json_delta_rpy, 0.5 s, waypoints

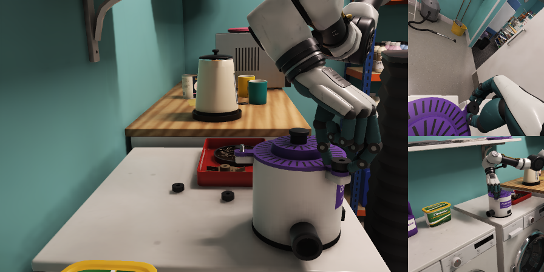R 600 -258 167, 0 1 -100, 30 95 1, 23, tips 16 26 125, 24 63 126, 6 64 126, -10 41 66, -21 39 60. Base. Camera 1133 -267 354, -89 -35 -28, -36 93 -3

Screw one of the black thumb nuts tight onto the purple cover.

{"arm": {"position": {"x": -1.2, "y": -1.0, "z": -0.3}, "rotation": {"roll": -0.2, "pitch": 0.2, "yaw": -1.2}, "grip": 0.06, "thumb": {"thumb_x": 0.9, "thumb_y": 20.5, "thumb_z": -5.6}, "index": {"index_x": -2.1, "index_y": -9.9, "index_z": -3.4}, "middle": {"middle_x": 0.0, "middle_y": -8.5, "middle_z": -3.3}, "ring": {"ring_x": 0.0, "ring_y": 0.0, "ring_z": -5.5}, "little": {"little_x": 1.0, "little_y": 1.0, "little_z": -4.5}}}
